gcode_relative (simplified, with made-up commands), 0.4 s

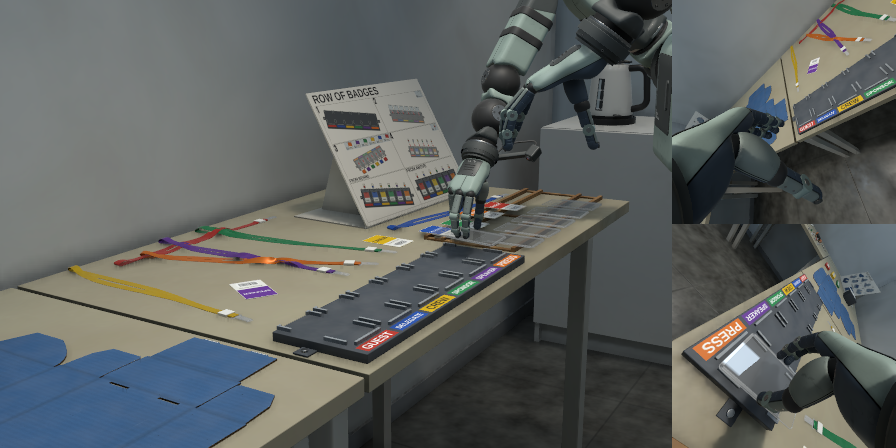R 441 64 60, 2 -2 -100, 38 92 -1, 48, tips 12 9 105, 20 69 106, 5 71 105, -9 36 47. L 328 458 270, 0 0 -100, -100 0 0, 81, tips 13 10 103, 18 -89 104, 3 -90 105, -11 -90 102. Base. Camera 370 1518 427, 20 -95 -24, -98 -20 -2

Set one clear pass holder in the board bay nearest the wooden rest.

T1 G91 G1 X3.1 Y7.6 Z-6.2 A-0.2 B-0.1 C-0.2 S33.6
T2 G91 G1 X-0.2 Y-0.4 Z0.2
